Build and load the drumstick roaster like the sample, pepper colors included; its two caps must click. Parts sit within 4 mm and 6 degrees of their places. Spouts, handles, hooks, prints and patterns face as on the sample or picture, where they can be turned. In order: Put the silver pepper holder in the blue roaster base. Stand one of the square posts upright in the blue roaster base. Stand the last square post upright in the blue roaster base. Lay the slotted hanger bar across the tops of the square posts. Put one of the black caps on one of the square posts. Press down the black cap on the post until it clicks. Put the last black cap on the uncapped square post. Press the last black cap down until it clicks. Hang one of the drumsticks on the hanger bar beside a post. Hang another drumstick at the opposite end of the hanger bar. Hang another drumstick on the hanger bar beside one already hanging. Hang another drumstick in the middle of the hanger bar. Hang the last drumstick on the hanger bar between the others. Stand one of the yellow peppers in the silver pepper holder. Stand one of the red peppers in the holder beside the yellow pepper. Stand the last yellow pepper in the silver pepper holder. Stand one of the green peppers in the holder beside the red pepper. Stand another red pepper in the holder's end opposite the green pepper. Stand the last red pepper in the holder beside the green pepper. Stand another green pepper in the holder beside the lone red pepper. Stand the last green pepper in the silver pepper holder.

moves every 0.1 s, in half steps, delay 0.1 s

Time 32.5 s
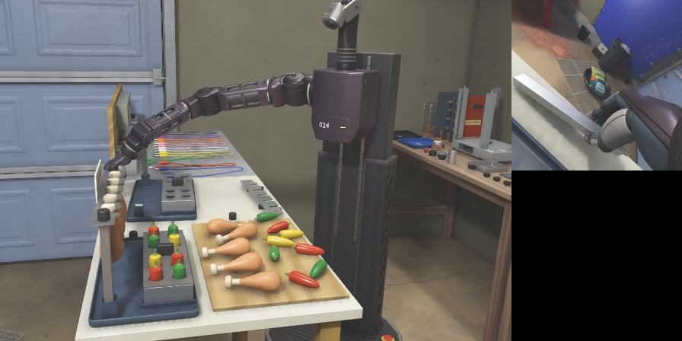C515 R388618634497600508404500473012t512526604i519550606m505551605r492533552l483533546e461554680

R526444466538460515500r500500498l500500498
R528452464538458517500
R529456462537458521500
R533458461535460524500r500501498l500501499
R535462461534460526500e497484496
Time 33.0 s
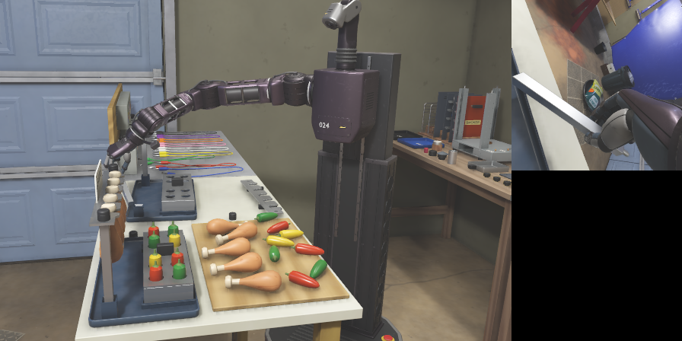C515 R394604625472589536421500439012t512526604i519550606m505551605r492533549l482533544e460550680

R535464459532460528500e500488500
R535466459528458529500
R537470460527458531500t502518494r499501499l500501499
R537470460525458534500
R537472460521460537500
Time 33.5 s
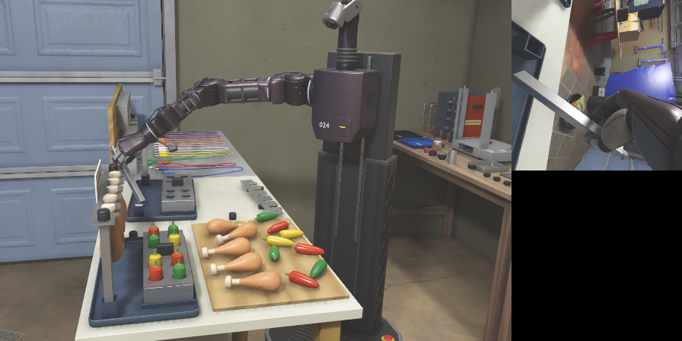C515 R401595615437567539447500415012t512526604i519550606m505551605r491535547l482535543e460549680

R537472460519460537500
R537472462516458540500
R535472462514460540500
R535474462512460540500
R533476463508460541500
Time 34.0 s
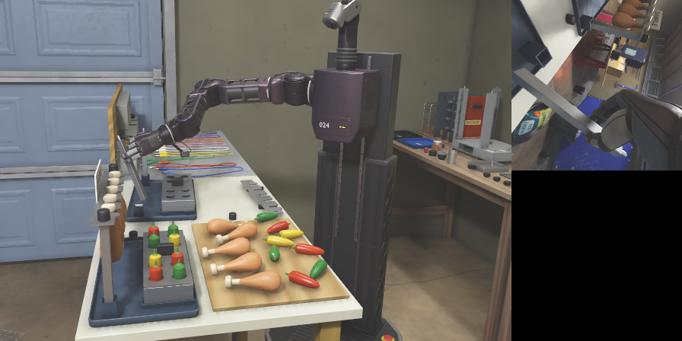C515 R408589606411539523476500403012t512526604i519550606m505551605r491535547l482535543e461550682

R533476463504458542500
R535478461502458540500
R540482453499462539500
R534496457498470531500
R524516469498480521500e498514482
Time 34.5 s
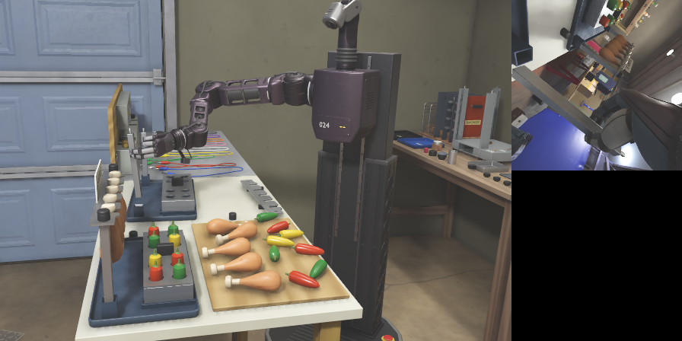C515 R416583594401506491509500400012t512526604i519550606m505551605r491535547l482535543e461553683

R513522485e498504488
R507514495
hold
R502498500500500500500
hold
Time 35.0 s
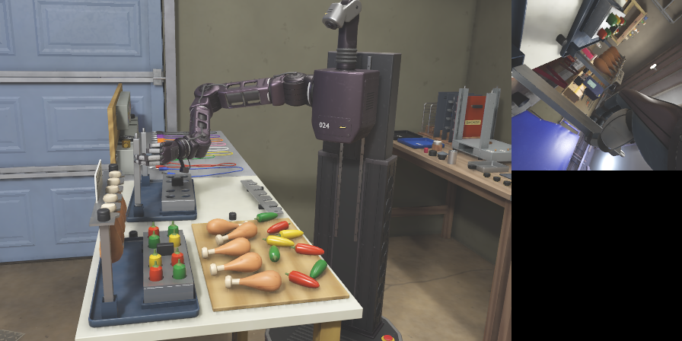C515 R418586591401500485515501401012t512526604i519550606m505551605r491535547l482535543e461554680

hold
R500498502500498498500
R501498504499498494500
R501502504
R502508502
